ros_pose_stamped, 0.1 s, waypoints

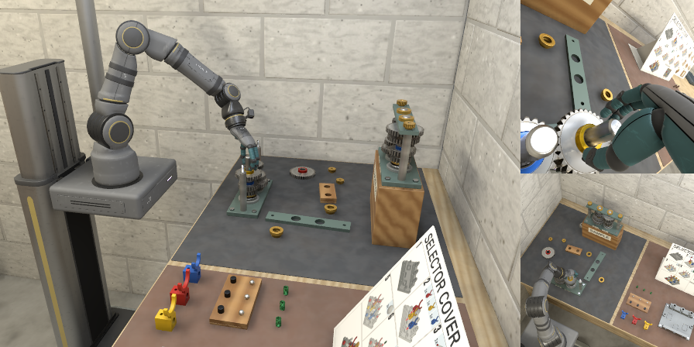R 444 99 958, 0 -1 -100, 67 -75 0, 41, tips 13 15 104, 20 69 105, 5 68 105. Base. Camera 730 -1092 1478, -19 89 -41, 98 20 0
pose: {position: {x: 0.4436, y: 0.0987, z: 0.9575}, orientation: {x: 0.934, y: 0.357, z: -0.003, w: 0.004}}
gripper: {position: 0.0409}
thumb: {thumb_x: 0.0131, thumb_y: 0.0148, thumb_z: 0.1043}
index: {index_x: 0.0198, index_y: 0.0689, index_z: 0.1051}
middle: {middle_x: 0.0053, middle_y: 0.0678, middle_z: 0.1048}
base: {forward: 0.0000, left: 0.0000, turn_left: 0.000}

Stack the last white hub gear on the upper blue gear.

pose: {position: {x: 0.4438, y: 0.0988, z: 0.9735}, orientation: {x: 0.934, y: 0.357, z: -0.003, w: 0.004}}
gripper: {position: 0.0418}
thumb: {thumb_x: 0.0126, thumb_y: 0.0113, thumb_z: 0.1048}
index: {index_x: 0.0198, index_y: 0.0664, index_z: 0.1059}
middle: {middle_x: 0.0054, middle_y: 0.0664, middle_z: 0.1055}
base: {forward: -0.0007, left: -0.0008, turn_left: 0.000}
